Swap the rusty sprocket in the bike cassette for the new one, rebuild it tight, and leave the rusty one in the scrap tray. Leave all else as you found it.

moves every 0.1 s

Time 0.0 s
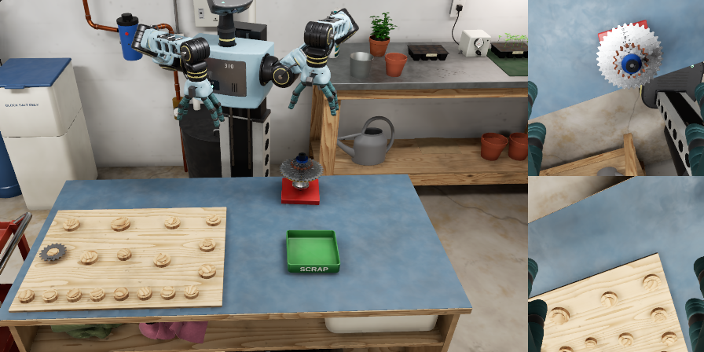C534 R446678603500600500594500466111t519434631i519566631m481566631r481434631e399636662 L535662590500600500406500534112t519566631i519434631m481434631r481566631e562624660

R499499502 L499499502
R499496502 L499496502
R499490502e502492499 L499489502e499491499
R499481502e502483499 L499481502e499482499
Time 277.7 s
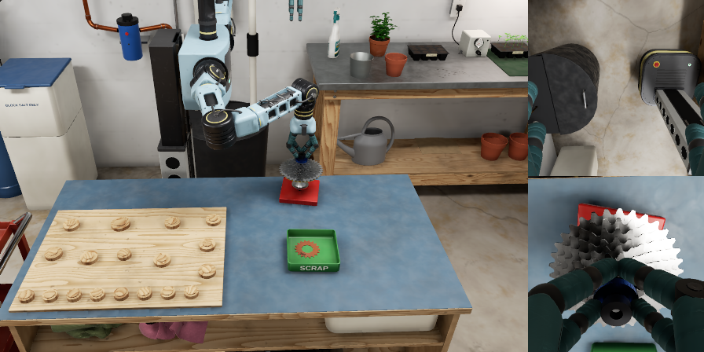C534 R528710601500600500600500500000t519495630i519508630m481518631r481482631e464667562 L534652791500600500497500400112t519566631i519434631m481434631r481566631e460613796

hold
R499499500
hold
hold
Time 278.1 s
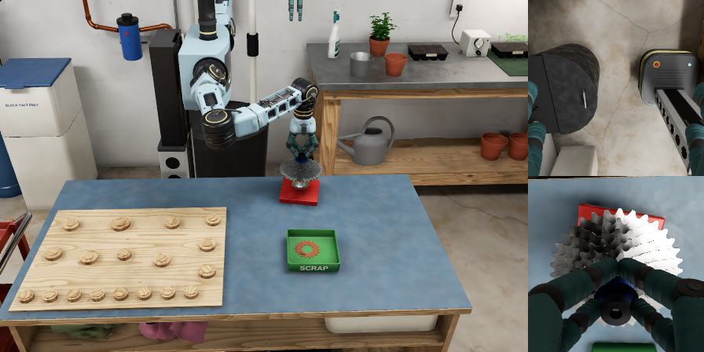C534 R528710601500600500600500500000t519495630i519508630m481518631r481482631e463666562 L534652791500600500497500400112t519566631i519434631m481434631r481566631e460613796

hold
Rt500500499i500498499m500495499r500505499
R499500500t500493500i500504500m500498499r500502499
R499501500t500485501i500512501m500502500r500498500
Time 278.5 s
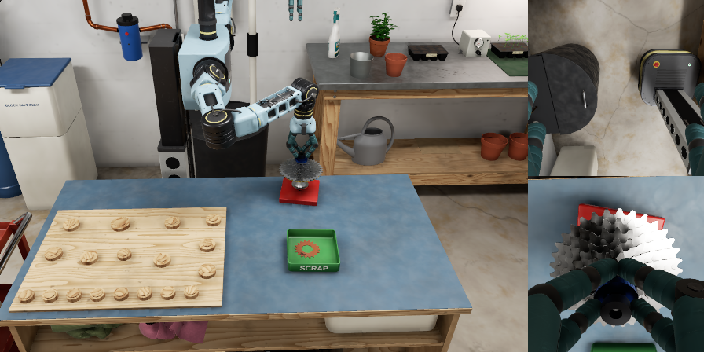C534 R528710601500600500600500500000t519493630i519509630m481518631r481481631e463666562 L534652791500600500497500400112t519566631i519434631m481434631r481566631e460613796

Rt500484501i500515501m500504500r500496500
Rm500504500r500496500
Ri500506500
Ri500501500m500501500r500499500
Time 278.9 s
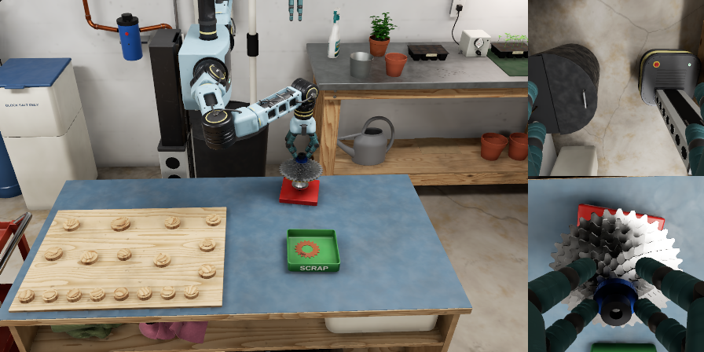C534 R529710601500600500600500500029t519477631i519523631m481523631r481477631e463666562 L534652791500600500497500400112t519566631i519434631m481434631r481566631e460613796

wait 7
R499498500
R499496500
R499493500
R499491500
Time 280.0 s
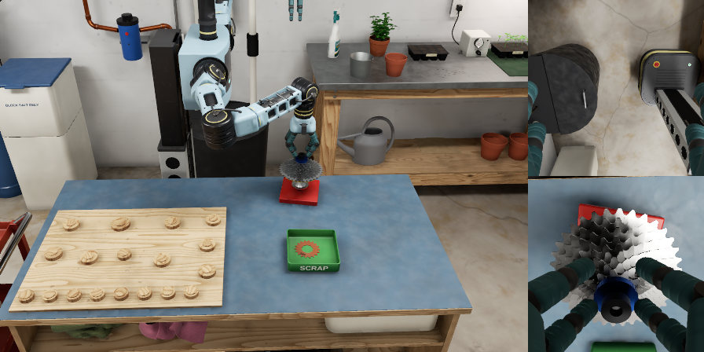C534 R528709601500600500600500500029t519477631i519522631m481523631r481477631e464666562 L534652791500600500497500400112t519566631i519434631m481434631r481566631e460613796

R499491500
hold
hold
hold
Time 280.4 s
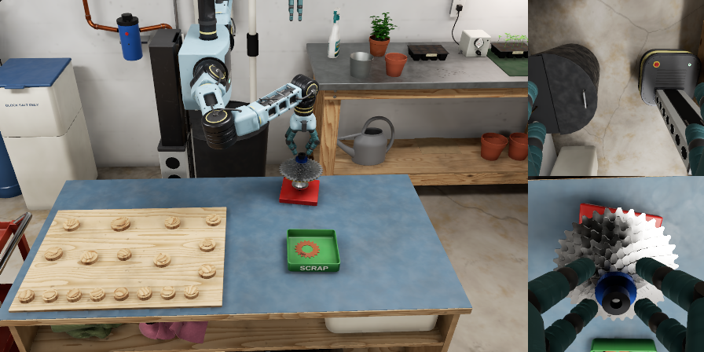C534 R529707601500600500600500500029t519477631i519522631m481523631r481477631e464666562 L534652791500600500497500400112t519566631i519434631m481434631r481566631e460613796

hold
Rt500505500i500495500m500495500r500505500
hold
Rt500505500i500495500m500495500r500505500
Rt500505500i500495500m500495500r500505500
